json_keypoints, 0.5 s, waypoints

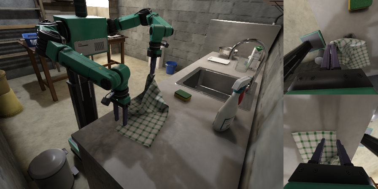R 560 -178 963, 0 0 -100, -100 -6 0, 39. L 471 172 1073, 0 -1 -100, 97 -23 0, 2. Camera 923 -504 1411, -52 67 -53, 77 64 5
{"right": {"points": [560.4, -177.0, 1083.1, 589.9, -175.9, 963.1, 531.0, -179.2, 963.1]}, "left": {"points": [470.9, 173.4, 1193.4, 481.8, 169.9, 1073.5, 460.0, 175.1, 1073.4]}}

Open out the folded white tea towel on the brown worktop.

{"right": {"points": [576.8, -174.4, 1043.1, 605.4, -169.9, 923.0, 547.2, -179.8, 923.3]}, "left": {"points": [471.8, 173.0, 1193.9, 484.2, 168.9, 1073.9, 459.6, 175.1, 1073.9]}}
